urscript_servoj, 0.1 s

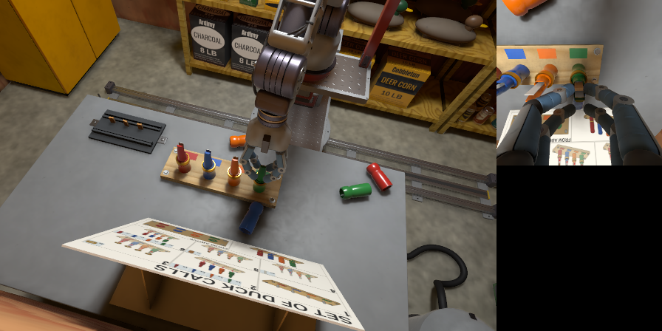R joints 7 21 115 5 32 -102, 816 -52 977, 22 2 -98, -3 100 2, 11, tips 18 -13 146, 18 13 147, -18 14 146, -18 -14 146. Torso joints 399. Camera 1188 -26 1583, -52 -8 -85, -26 96 6
servoj([0.1203, 0.3580, 2.0053, 0.0890, 0.5628, -1.7852])
rq_move(233)
set_thumb([0.018, -0.013, 0.146])
set_index([0.018, 0.013, 0.147])
set_middle([-0.018, 0.014, 0.146])
set_ring([-0.018, -0.014, 0.146])
set_torso([0.399])

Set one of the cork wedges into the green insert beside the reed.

servoj([0.1223, 0.3720, 2.0021, 0.0983, 0.5574, -1.7820])
rq_move(240)
set_thumb([0.018, -0.012, 0.146])
set_index([0.018, 0.011, 0.146])
